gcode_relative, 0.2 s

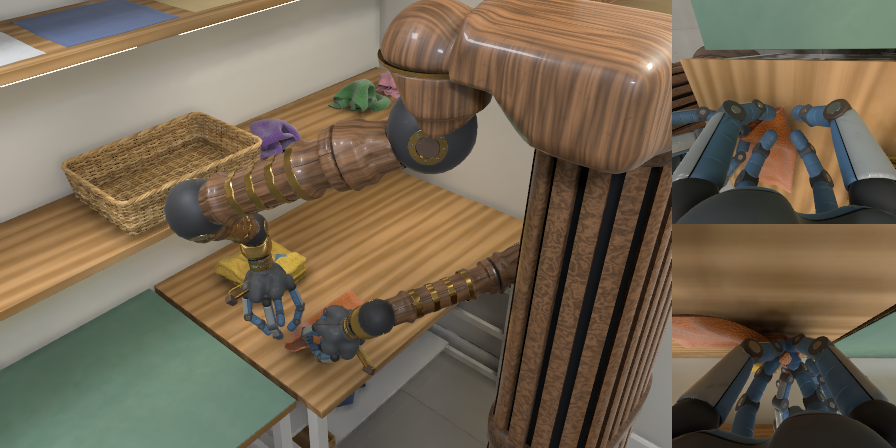R 484 124 45, 71 0 -71, 50 71 50, 2, tips 0 -7 178, 12 2 179, -2 15 178, -21 2 173. L 577 164 66, -23 -1 -97, 69 70 -17, 38, tips 0 29 179, 29 0 178, 0 -28 179, -28 0 178. Base. Camera -407 936 1196, 59 -59 -55, -72 -69 -3

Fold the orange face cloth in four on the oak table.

T1 G91 G1 X0.0 Y0.0 Z0.0 A0.0 B0.0 C0.0 S0.0
T2 G91 G1 X-0.8 Y-7.4 Z-3.1 A0.4 B0.5 C0.0 S38.1
